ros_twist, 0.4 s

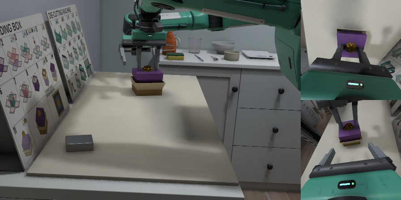R 591 -258 934, -30 79 -54, 94 35 0, 110. L 551 -154 940, 0 0 -100, 97 26 0, 47. Camera 398 1105 1213, 10 -95 -30, -99 -12 4

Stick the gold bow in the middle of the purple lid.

right_twist: {linear: {x: 0.000, y: 0.000, z: 0.000}, angular: {x: 0.00, y: 0.00, z: 0.00}}
right_gripper: {position: 0.110}
left_twist: {linear: {x: 0.000, y: 0.000, z: 0.086}, angular: {x: 0.00, y: 0.00, z: 0.00}}
left_gripper: {position: 0.047}
